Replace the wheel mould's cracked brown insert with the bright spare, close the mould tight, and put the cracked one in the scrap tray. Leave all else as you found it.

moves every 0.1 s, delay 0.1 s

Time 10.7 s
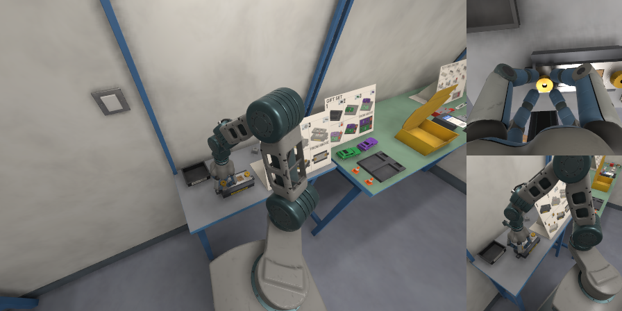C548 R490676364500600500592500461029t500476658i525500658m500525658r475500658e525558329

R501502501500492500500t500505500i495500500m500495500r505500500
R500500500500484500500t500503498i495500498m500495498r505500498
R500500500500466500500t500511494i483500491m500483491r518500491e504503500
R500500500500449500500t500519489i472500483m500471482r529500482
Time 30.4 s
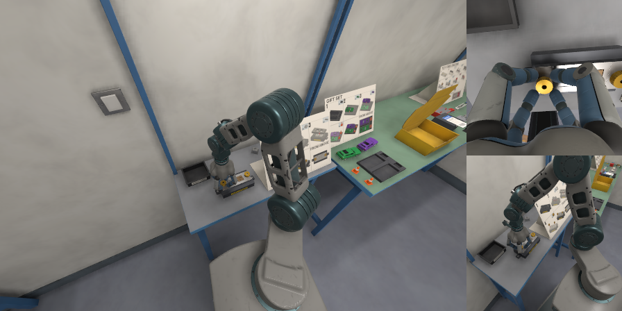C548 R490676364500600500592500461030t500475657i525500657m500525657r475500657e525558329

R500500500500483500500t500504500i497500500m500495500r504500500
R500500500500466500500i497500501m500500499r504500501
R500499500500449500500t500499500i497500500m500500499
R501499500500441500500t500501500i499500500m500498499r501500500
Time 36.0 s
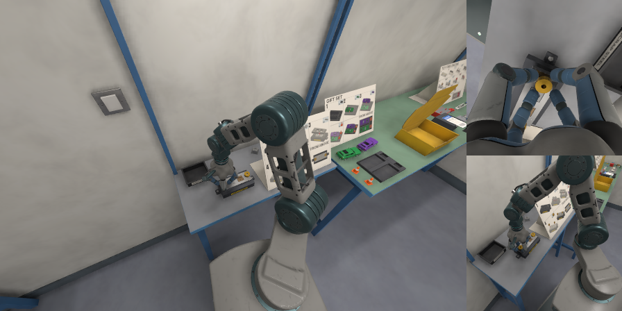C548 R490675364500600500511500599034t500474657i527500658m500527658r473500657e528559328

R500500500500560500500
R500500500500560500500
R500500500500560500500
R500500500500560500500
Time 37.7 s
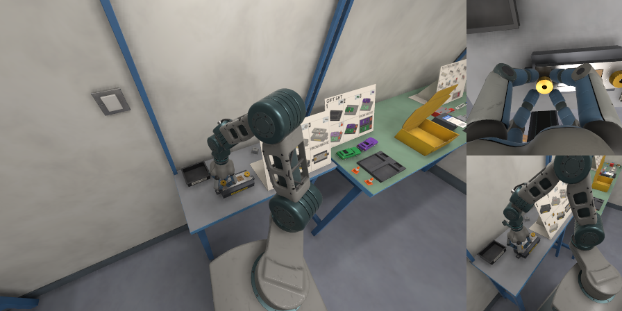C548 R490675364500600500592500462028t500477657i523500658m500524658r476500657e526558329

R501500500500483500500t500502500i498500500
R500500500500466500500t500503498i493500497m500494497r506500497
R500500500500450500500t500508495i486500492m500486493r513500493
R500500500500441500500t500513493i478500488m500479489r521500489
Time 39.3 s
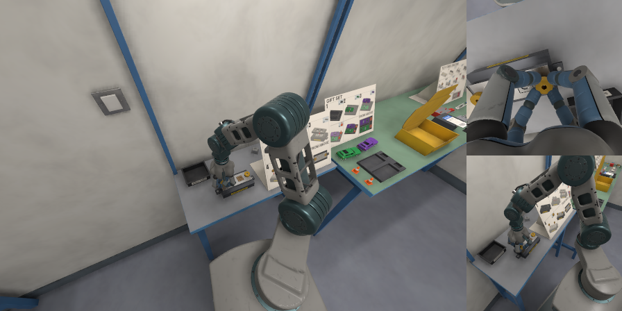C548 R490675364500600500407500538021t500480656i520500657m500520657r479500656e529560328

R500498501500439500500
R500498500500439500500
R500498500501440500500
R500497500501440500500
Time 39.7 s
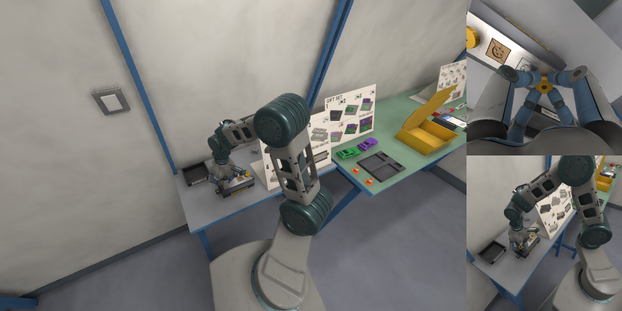C548 R490675364500600500412500452021t500480656i520500657m500520657r480500656e529561328

R500497500500439500500e504502498
R499496500500439500500
R500497500500439500500
R500499500500439500500
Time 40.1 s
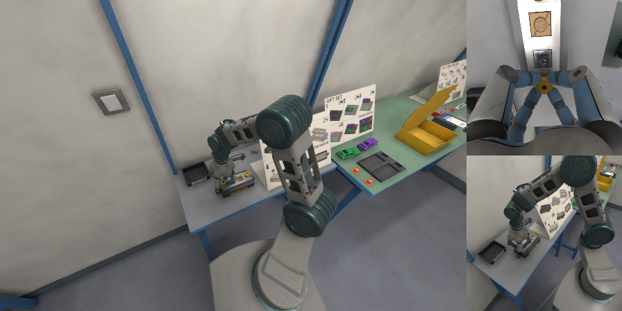C548 R490674364500600500483500401021t500480656i520500657m500520657r480500656e530561328

R500500500500444500500
R500499500501464500500
hold
R500500500500498500500
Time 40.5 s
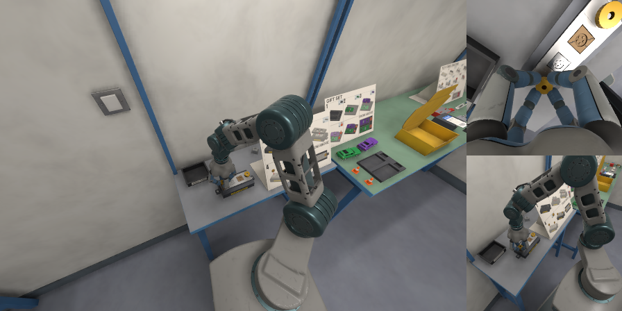C548 R490674364500600500537500407021t500480656i520500657m500520657r480500656e530561327

hold
hold
hold
R500497500
R500494500
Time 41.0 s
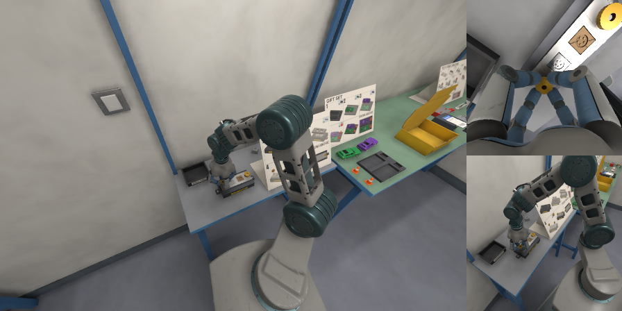C548 R490674364500600500536500407021t500480656i520500657m500520657r480500656e530561327

R499490499500502500500
R497488498500506500500
R492490496500517500500
R487495494500530500500
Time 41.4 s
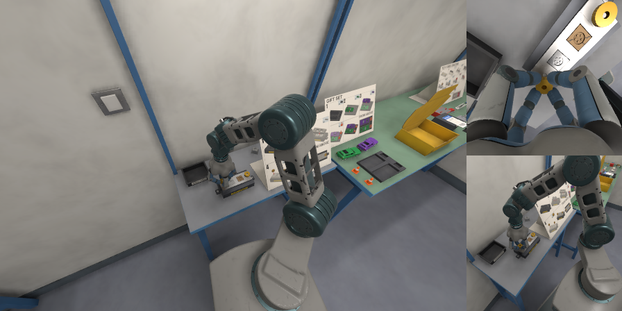C548 R489670363500600500530500405021t500480656i520500657m500520657r480500656e531559326

R481499491500543500500
R476500488500553500500
R474500487500557500500e486503498
R474499488500558500500
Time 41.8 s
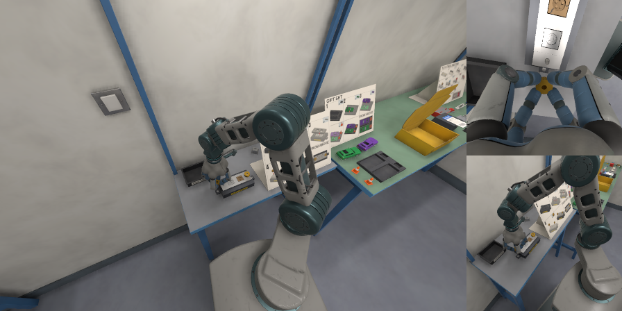C548 R481669359500600500465501406021t500480656i520500657m500520657r480500656e526560325

R475500488499558500500
R473500488499558501500
R473500487500559501500
R475499487500559500500
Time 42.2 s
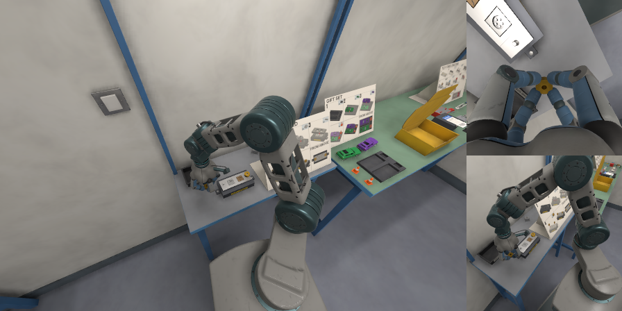C548 R470669354500600500406500465021t500480656i520500657m500520657r480500656e519561324

R474500488500558500500t500511495i479499488m500480489r520499489
R474501488500557500500
R478507489500552500500e484507499
R482515491500543501500
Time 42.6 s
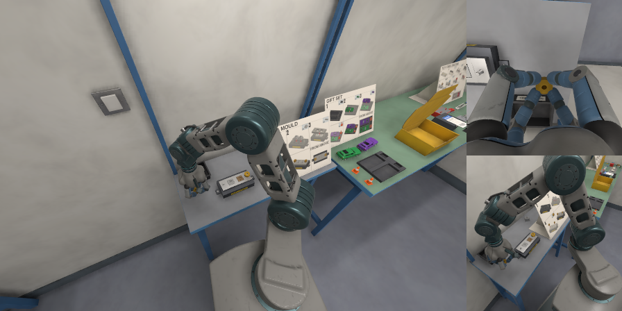C548 R459670348500600500412500547021t500480656i520500657m500520657r480500656e510562324

R488525494500529501500
R492531496499516501500i479499489r520499490
R497530499i479499489r520499490
R500525500i479499489r520499490
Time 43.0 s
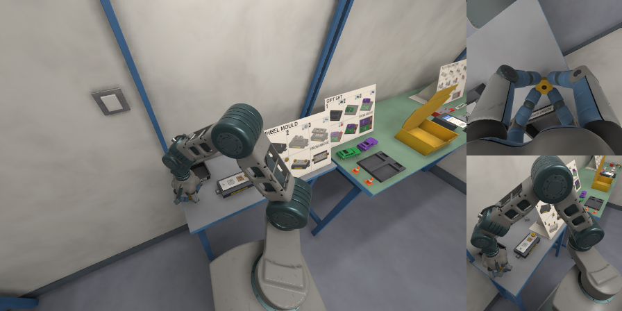C548 R454681346500600500435500576021t500480656i520500657m500520657r480500656e503567326

R501517500i479499489r520499489
R501510500i479499489r520499489
R501504500i479499489r520499489
R500501500i479499489r520499489
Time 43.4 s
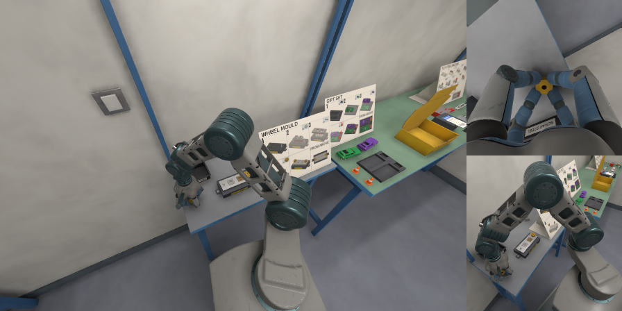C548 R454687346500600499435500576021t500480656i520500657m500520657r480500656e500570327

R500500500501501500500i479499488r520499489
Ri479498488r520498489
Ri479498488r520498489
R500500500t500506498i489499495m500489495r510499495
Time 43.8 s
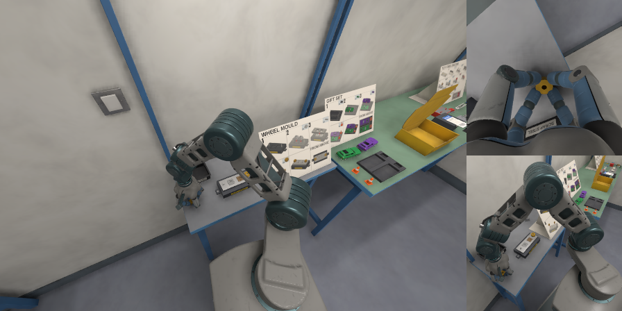C548 R454687346500600500435499576021t500480656i520500657m500520657r480500656e500570327

Rt500500501i500500501m500501500r501500500
Rt500498500i502500500m500502500r498500500
Rt500496500i504500500m500504500r496500500
Rt500494499i507500499m500506500r494500500
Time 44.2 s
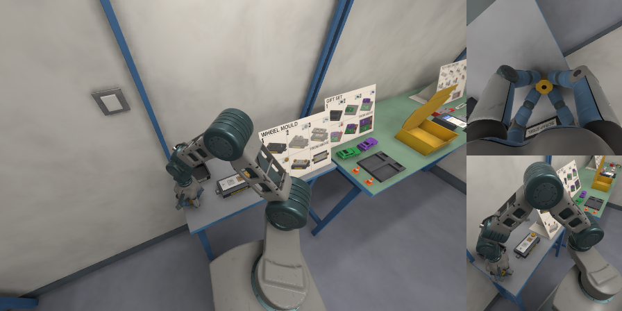C548 R454687346500600500435500576025t500478657i522500658m500523657r477500657e500570327

Rt500493500i508500500m500506500r493500500
Rt500496500i505500500r496500500
Rt500498501
R500497500
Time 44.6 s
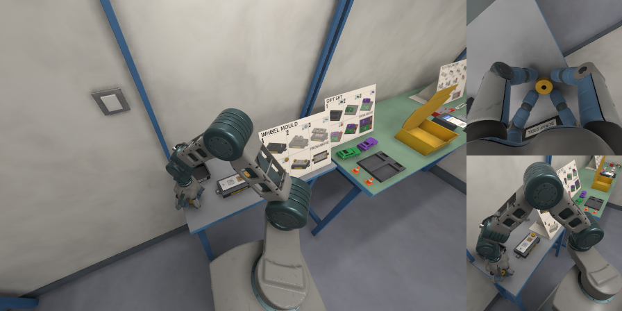C548 R454688346500600500435499576038t500472657i529500657m500528657r471500657e500570327

R500492500
R500484500
R500474500
R503467501501503500500
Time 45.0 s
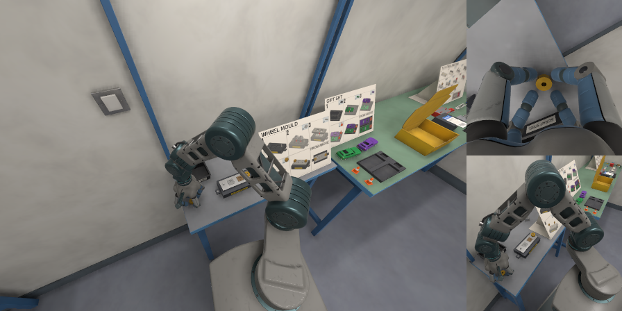C548 R454683346500600500435499576038t500471657i529500657m500529657r471500657e503567325

R509465504503510501500
R519471508505522504500
R530482512508536507500
R539492517509547511500
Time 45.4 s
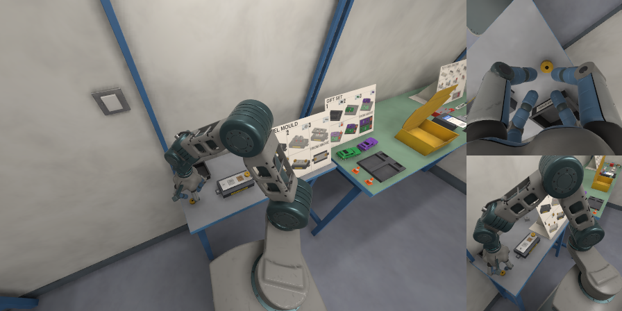C548 R460670349496600507455492589038t500471657i529500657m500529657r471500657e516559321

R544497519509553514500
R546499521506555516500
R547500521503555518500
R547500521498555517500
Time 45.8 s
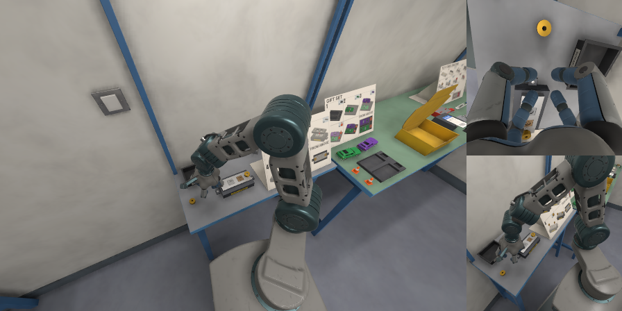C548 R478668358487596524533481593038t500471657i529500657m500529657r471500657e533555316

R547500522493555515500
R546500523488556512500e526501503
R546500523485556508500
R546499523483555505500
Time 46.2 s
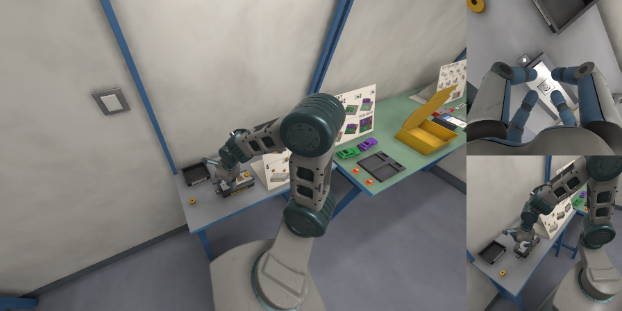C548 R498668367488597523592502538038t500471657i529500657m500529657r471500657e543555317

R543500523483555502500
R538501521485549499500
R531504516488538497500
R520510510492525497500
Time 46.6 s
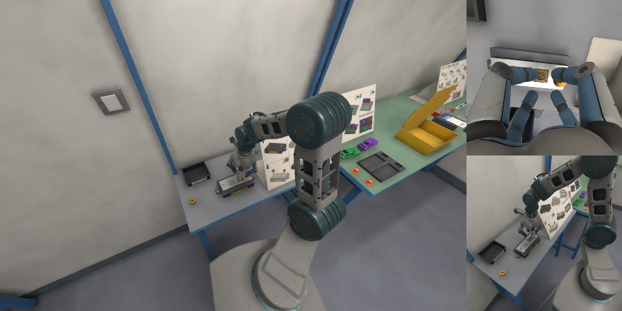C548 R515669376497600505593504464038t500471657i529500657m500529657r471500657e545557326

R509516505496512498500
R503517501499504499500
R500513500
R500507500
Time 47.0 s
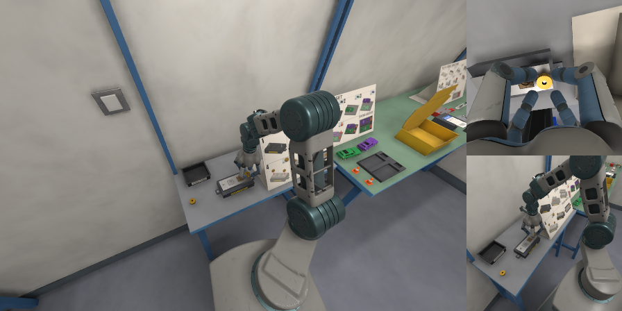C548 R519675378500600500586500449038t500471657i529500657m500529657r471500657e543560332

R500503500
hold
hold
Rt500506500i495500500m500495500r504500500
R500500500500499500500t500502499i497500499m500498499r502500499
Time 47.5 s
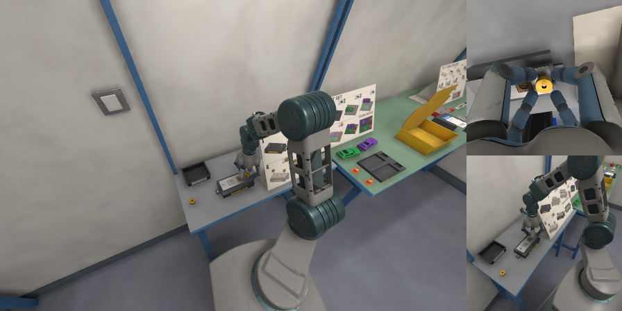C548 R519676378500600500586500449038t500471657i529500657m500529657r471500657e543560332

R500500500500498500500t500510496i485500494m500485494r514500494
R500500500500497500500t500504500i496500500m500496500r503500500
R500500500500492500500t500502502m500499502r501500502
R500500500500484500500t500501500i497500499m500497499r503500500
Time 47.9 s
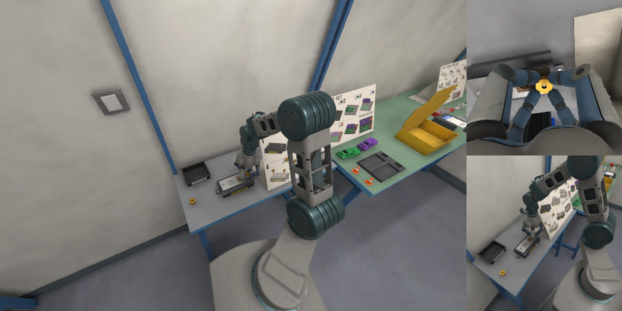C548 R519676378500600500588500452025t500478656i522500656m500522656r477500655e543560332

R500500500500466500500t500510494i481500490m500481490r518500491
R500500500500449500500t500519487i470500480m500469480r530500480
R500499500500441500500t500519488i469500480m500470480r530500480e504504498
R500499500500440500500m500471481
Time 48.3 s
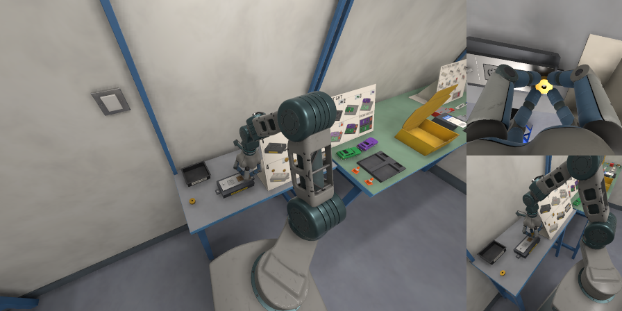C548 R519676378500600500600500507021t500480655i520500655m500520655r480500655e544561332

R500498500500440500500t500517490i471500481
R500498500500439500500
R500498500500439500500
R500498500499440500500
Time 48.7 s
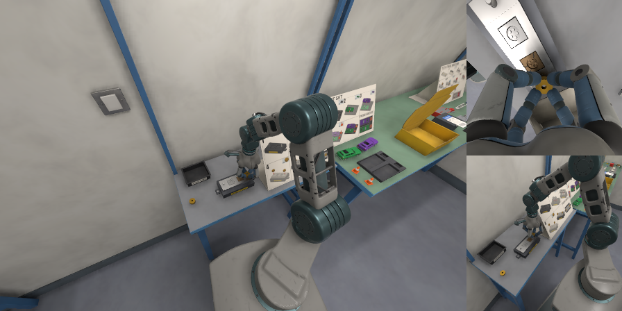C548 R519676378500600501557499582021t500480654i520500655m500520655r480500655e544562331

R500498500499440500500
R500498500500439500500
R500498500500439500500e503503498
R500498500500440500500
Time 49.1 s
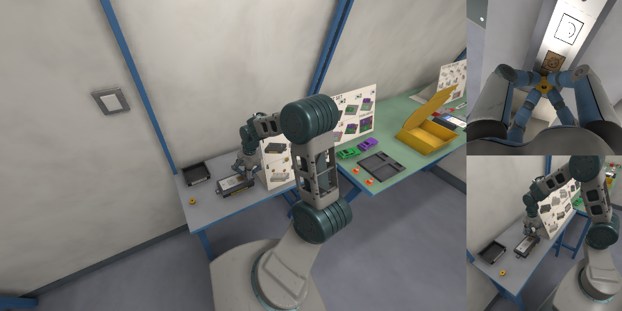C548 R519676378500600500472500596021t500480654i520500655m500520655r480500655e545562331

R500498500500440500500
R500498500500439500500
R500498500500439500500
R500498500500440499500
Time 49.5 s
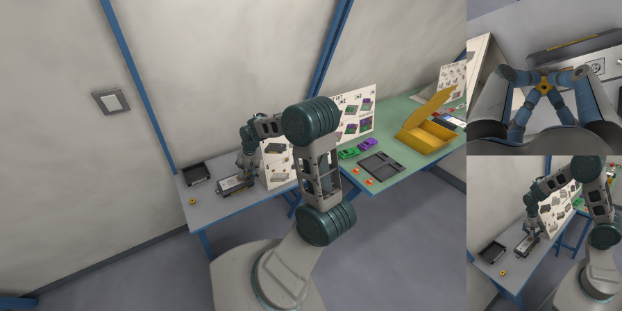C548 R519676378500600500408500539021t500480654i520500655m500520655r480500655e546563331

R500498500500440499500
R500498500500439500500e502504499
R500498500500439500500
R500498500501443500500
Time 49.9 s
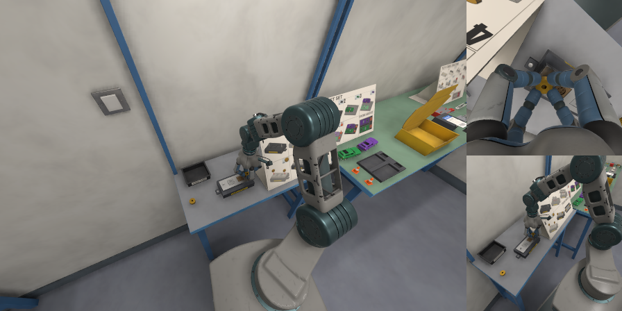C548 R519676378500600500412500453021t500480654i520500655m500520655r480500655e546564330

R499498501500464500500
R500498500500487500500t500516491i470499480r529499481
hold
hold
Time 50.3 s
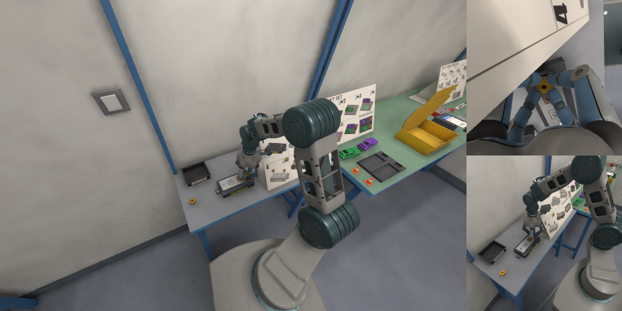C548 R519676378500600500440500420021t500480654i520500655m500520655r480500655e546564330

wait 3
R499497501
hold
hold
Rt500508496i484500491m500485492r516499492
R500497500501503500500t500499500i499500500m500499500r499500500
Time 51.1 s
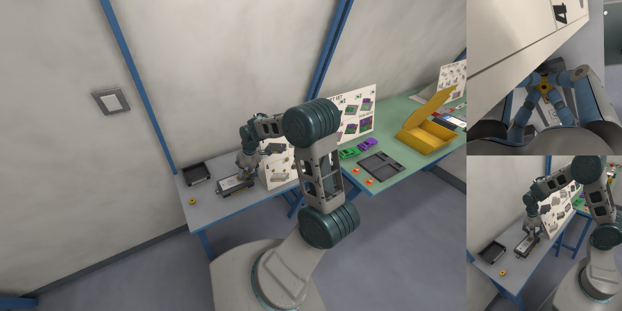C548 R519676378500600499439500421021t500480655i520500655m500520655r480500655e546564330

R500498500501510500500i501500500m500501500
R500498500500520500500
R499499500500537500500i499500499m500499499
R499500500500551500500
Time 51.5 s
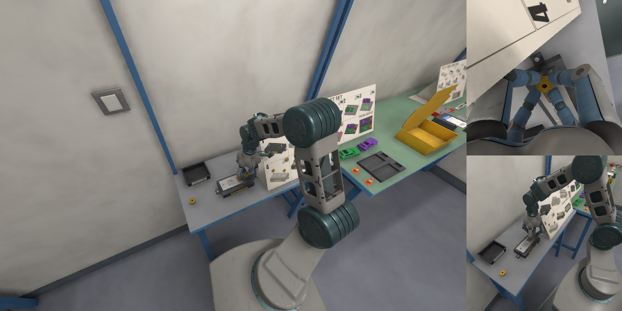C548 R519676378500600500418500443025t500478655i522500656m500522656r478500655e546563330

R500500500500558500500m500498499e500501500
R500500500500560500500t500502499i497500499m500498499r502500499
R500500500500561500500
R500500500500561500500i496500498m500497499
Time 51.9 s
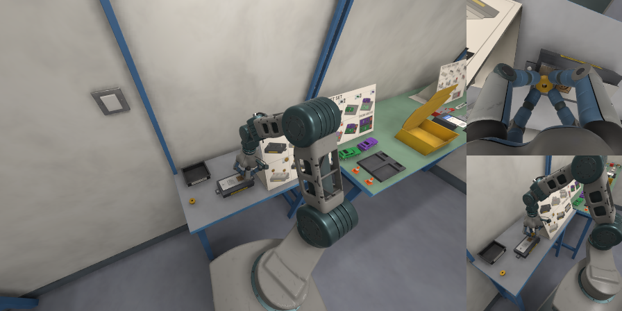C548 R519675378501600500403500526025t500478655i522500656m500522655r478500655e546563330

R500500500500560500500
R500500500500560501500t500502499i496500498m500497499
R499500500500560501500i496500498r502500499e501500500
R500500500500560500500t500503499i495500498r503500499
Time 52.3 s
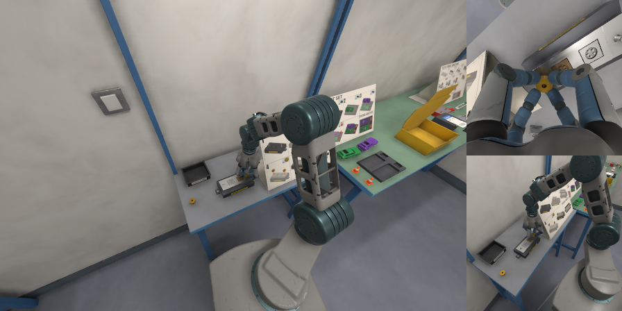C548 R519676378500600500459500591024t500478655i522500655m500522655r478500655e545562331

R500500500500560500500m500496498
R500500500500560500500
R500500500500560500500
R500500500500560500500i495500498
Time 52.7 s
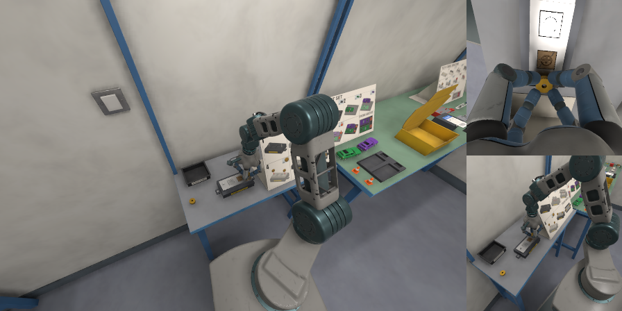C548 R519676378501600500545500590024t500479655i521500655m500521655r478500655e544561332

R500500500500560500500t500503499r504500499e501500500
R500500500501560500500
R500500500501560500500m500495498
R499500500500561500500i494500498r504500498
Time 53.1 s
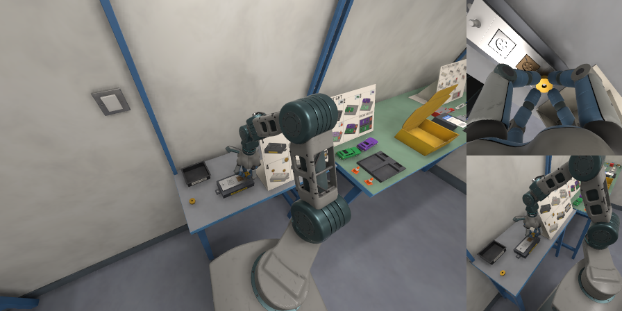C548 R519676378501600500597499522024t500479655i521500655m500522655r479500655e544561332

R500500500500560501500t500503499
R500500500501556500500
R500500500500536500500m500494498
hold
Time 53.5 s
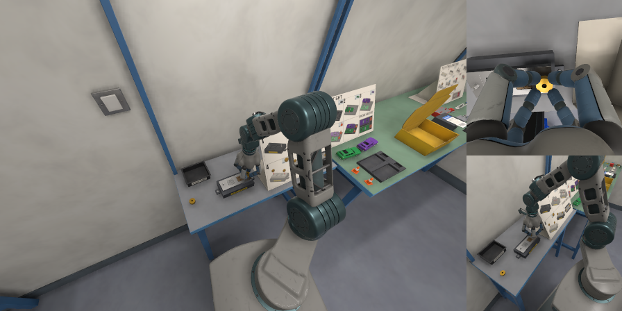C548 R519676378500600500587500450023t500479655i521500656m500522655r479500655e543560332

R500500500500502500500t500503499i493500497
Rr505500498
Rm500494497
R500500500500499500500t500500501i495500498m500495498r504500499
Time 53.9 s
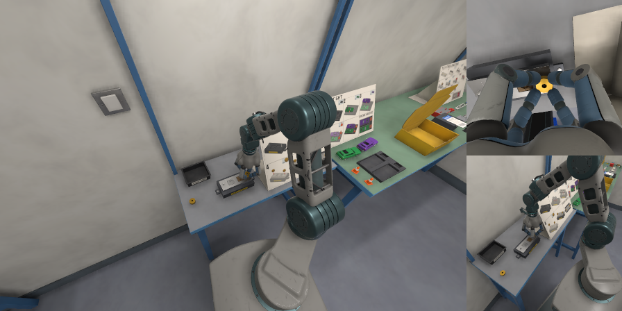C548 R519676378500600500586500449023t500479655i521500655m500521655r479500655e543560332

R500501500500498500500t500505498i488500495m500488495r511500495
R499501500500495500500t500510495i481500491m500482491r518500491
R499501500500489500500
R499501500500475500500i482500491
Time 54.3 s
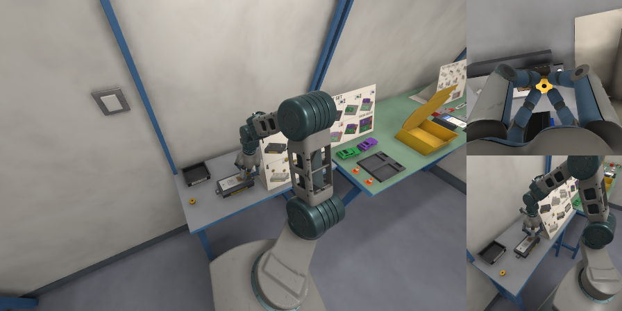C548 R519676378500600500590500456021t500480655i520500655m500520655r480500655e543560332

R499501500500456500500e503504499
R499501500500443500500
R499501500500439500500t500508496
R499501500500439500500
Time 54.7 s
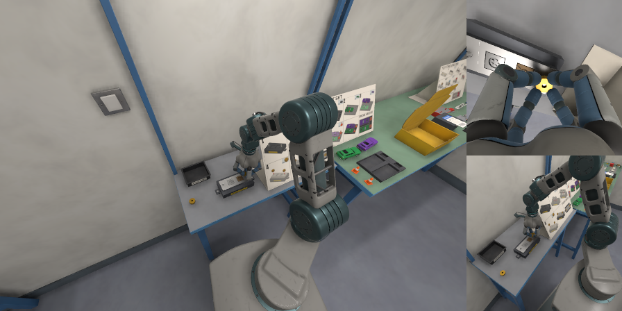C548 R519676378500600500596500528021t500480654i520500655m500520655r480500655e544561332

R499501500500439500500
R499501500500439500500
R499501500499439500500
R499501500499438500500
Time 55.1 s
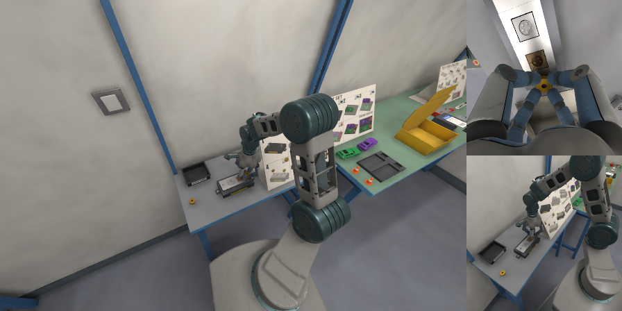C548 R519676378500600500539500592021t500480654i520500655m500520655r480500655e544561331

R499501500500438500500e503503498
R499501500500439500500
R499501500500439500500
R499501500500439499500
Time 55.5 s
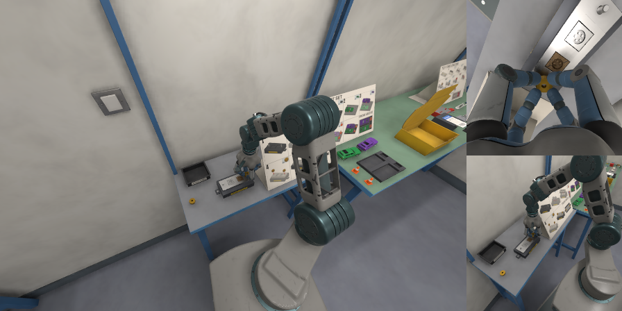C548 R519676378500600500453500588021t500480655i520500655m500520655r480500655e545562331

R500501500500439500500
R500501500499439500500
R500501500500439500500e502503499
R500501500500439499500
